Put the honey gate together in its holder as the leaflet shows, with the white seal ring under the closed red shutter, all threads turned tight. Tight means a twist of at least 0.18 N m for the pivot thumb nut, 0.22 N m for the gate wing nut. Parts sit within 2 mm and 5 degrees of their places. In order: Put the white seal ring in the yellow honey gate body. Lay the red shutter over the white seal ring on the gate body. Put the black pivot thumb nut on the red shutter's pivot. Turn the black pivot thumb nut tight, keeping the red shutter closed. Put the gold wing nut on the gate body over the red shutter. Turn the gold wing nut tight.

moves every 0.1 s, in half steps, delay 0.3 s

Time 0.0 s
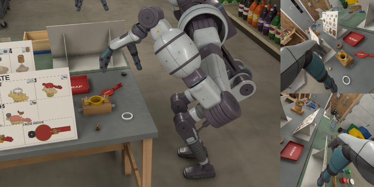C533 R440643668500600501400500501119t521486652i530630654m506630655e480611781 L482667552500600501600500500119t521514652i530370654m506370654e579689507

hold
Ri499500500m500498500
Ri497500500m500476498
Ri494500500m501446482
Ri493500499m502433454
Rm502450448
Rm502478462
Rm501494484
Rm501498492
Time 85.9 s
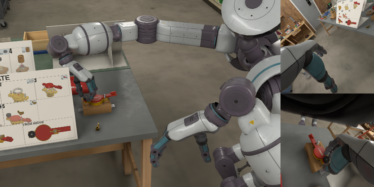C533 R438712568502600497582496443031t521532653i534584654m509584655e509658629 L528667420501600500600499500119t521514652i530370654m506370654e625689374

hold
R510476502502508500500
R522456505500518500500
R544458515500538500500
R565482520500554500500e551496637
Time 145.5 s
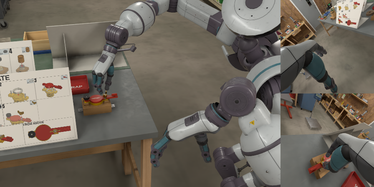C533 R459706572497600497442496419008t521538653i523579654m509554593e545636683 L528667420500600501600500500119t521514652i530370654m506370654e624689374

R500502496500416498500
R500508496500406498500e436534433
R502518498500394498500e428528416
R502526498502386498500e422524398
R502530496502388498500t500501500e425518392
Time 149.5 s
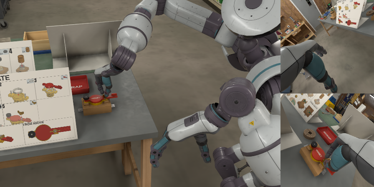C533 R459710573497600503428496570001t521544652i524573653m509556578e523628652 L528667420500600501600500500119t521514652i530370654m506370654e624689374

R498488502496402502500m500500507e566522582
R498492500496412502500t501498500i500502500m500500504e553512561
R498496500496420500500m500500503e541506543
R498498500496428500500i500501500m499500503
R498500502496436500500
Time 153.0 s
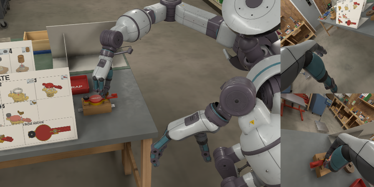C533 R459712573499600497448497415001t520541653i525571654m509554588e543650684 L528667420501600501600499500119t521514652i530370654m506370654e624689375

R500506500500562500500t504513496i501493498m500500496
R500506500500560500500t503507498i501494498m500500496
R500506498502560502500t503508497i501493497m500501497
R502506500502560500500m500501498
R502508500502560500500m500502498
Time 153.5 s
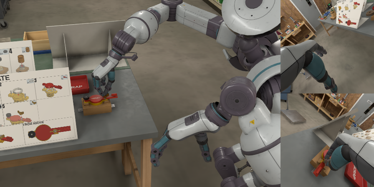C533 R459711573497600498411497455000t520550651i525565652m509554582e544650685 L528667420500600500600500500119t521514652i530370654m506370654e624689374

R502508500502558500500e463490461
R502508500502558498500
R502508500502560498500
R502508500502560498500
R502508500502560498500e457488445
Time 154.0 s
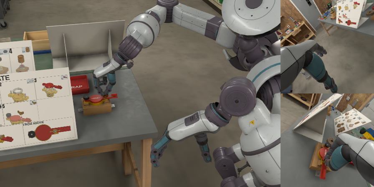C533 R459711573496600499400496504000t519550650i525565652m509556579e538650679 L528667420501600500600499500119t521514652i530370654m506370654e624689374

R502508500502560498500e457476439
R502508500504560498500e456480437
R504508500504560498500e459500441
R504508500502560496500e463486439
R504508498502560496500e466464437
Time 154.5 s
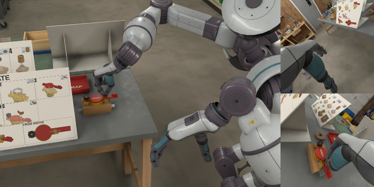C533 R459711573496600500415496552000t517550650i525565652m509556578e528646667 L528667420501600500600499500119t521514652i530370654m506370654e624689374

R504508498502560496500e468444431
R506508498504560498500e474442431
R506510498502558498500e478448434
R506510498502546498500e485460448
R506510498502532496500e489472460
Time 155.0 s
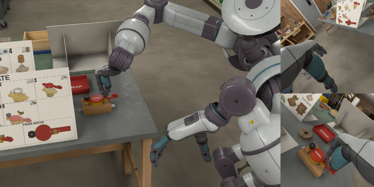C533 R459711573497600502451497587000t515550650i526565652m509556578e520640653 L528667420501600500600499500119t521514652i530370654m506370654e624689374

R506510498502524496500e491484470
R506510498502522496500e493488476
R508510498500522498500e493486474
R508510496500522498500e493486474
R508510496500522498500e493490476
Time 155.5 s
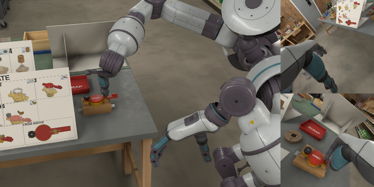C533 R459711573498600503480496598000t513551649i526565652m509556578e517629642 L528667420501600500600499500119t521514652i530370654m506370654e624689374

R508510496500522496500e493490474
R508510496500522496500e493488472
R508510494502522498500e493488472
R508510494502520498500e493492474
R508510494500520498500e495492478
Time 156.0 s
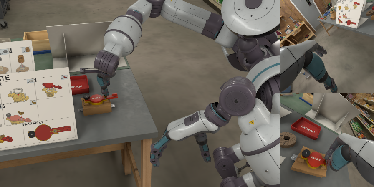C533 R459711573499600503496497600000t512551649i526565651m509556578e517625637 L528667420501600500600499500119t521514652i530370654m506370654e624689374

Re498496488
R500500498500494500500e500504506
hold
hold
R502500498
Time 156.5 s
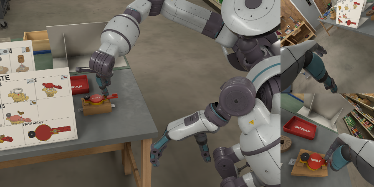C533 R459711574499600504509496600000t510551649i526564651m509556578e516622633 L528667420501600500600499500119t521514652i530370654m506370654e624689374

hold
R504500496500494498500
R508500494500482498500
R510500494500470498500t511506499i500496499m500499501
R508500494500462498500t510498501i499503501m500500502
R506500496500458498500t508490503i498511503m500497509
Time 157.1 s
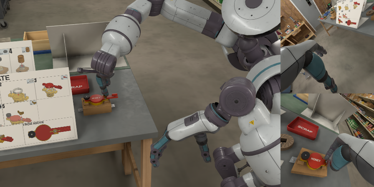C533 R459711573499600504501496600000t511551649i526564651m509556578e516622634 L528667420501600501600499500119t521514652i530370654m506370654e624689374

R504500496500454500500t508487504i498514503m500499513e517484526
R504496498500456500500t508484504i497516503
R502490498500462500500t509482505i497515503
R500480496498470500500t508481504i499505501m500500502
R500468498500478500500t504487501i499503500
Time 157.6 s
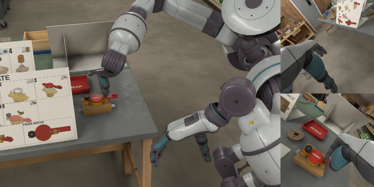C533 R460710573499600504467496594000t517550650i524573654m509554589e519620639 L528667420501600501600499500119t521514652i530370654m506370654e624689374

R500454500500486500500t499494499i500504499e518474516
R500444500t497495499i499507499e518468510
R510438506498498500500t497495500i499510500e522468515
R524434511498500498500t498492500i499511500e529466525
R540440519498500498500t499491500i499510500
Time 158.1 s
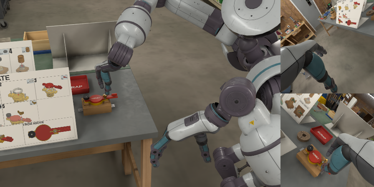C533 R460703573498600504448496585021t524528654i523584655m509554593e523616645 L528667420501600501600499500119t521514652i530370654m506370654e624689374

R551454523496500498500
R551472523
R540482519498500496500
R526490511
hold
